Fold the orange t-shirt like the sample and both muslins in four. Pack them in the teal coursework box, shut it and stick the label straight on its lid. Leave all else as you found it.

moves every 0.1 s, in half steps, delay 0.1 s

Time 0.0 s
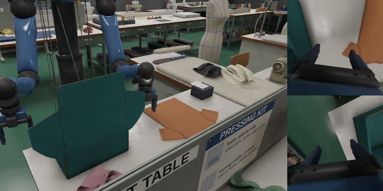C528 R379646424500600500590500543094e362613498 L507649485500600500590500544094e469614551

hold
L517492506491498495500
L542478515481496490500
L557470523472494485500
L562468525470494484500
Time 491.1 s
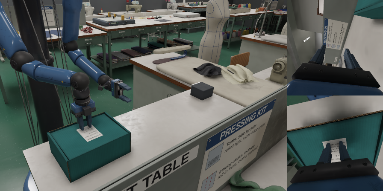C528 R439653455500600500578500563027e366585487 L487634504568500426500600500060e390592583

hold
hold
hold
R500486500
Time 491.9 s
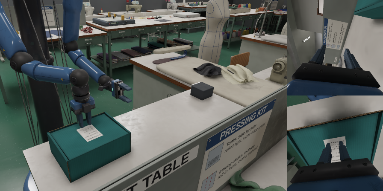C528 R438647455501600498578500563029e364586488 L487634503568500426500600500060e390592583

R480448504487500490516
R474446503485500490500
R466446500480500486510
R460446501478500485500
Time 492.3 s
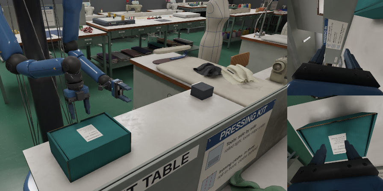C528 R434635456509599488578500563060e355591493 L487634504568500426500600500060e390592583

R458444503480500484510
R460444505480500484500
R462448503480500486500
R476468501487500494500
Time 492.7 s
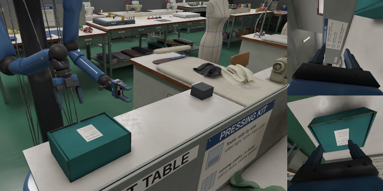C528 R425623456521594473578501563080e342595499 L487634503568500426500600500060e390592583

R492490501496500499500
R502500500
hold
hold
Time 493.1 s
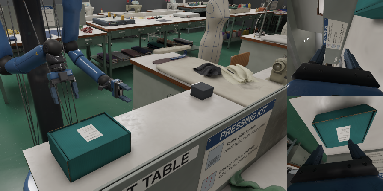C528 R422619457524591467578501563080e338595500 L487634504568500426500600500060e390592583

hold
hold
hold
hold
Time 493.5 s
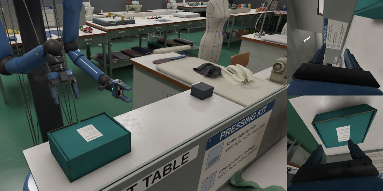C528 R422619456524591468578502563080e338595500 L487634504568500426500600500060e390592583

hold
hold
hold
hold
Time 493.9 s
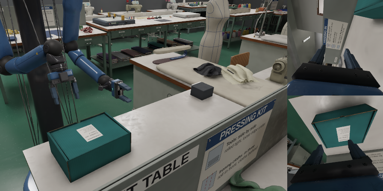C528 R422619456524591468578502563080e338595500 L487634503568500426500600500060e390592583

hold
hold
hold
hold
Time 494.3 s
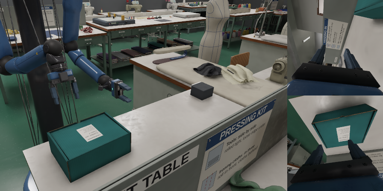C528 R422619456524591468578502563080e338595500 L487634504568500426500600500060e390592583

hold
hold
hold
hold
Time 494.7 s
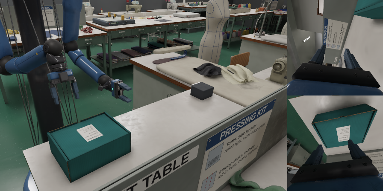C528 R422619456524591468578502563080e338595500 L487634504568500426500600500060e390592583

done
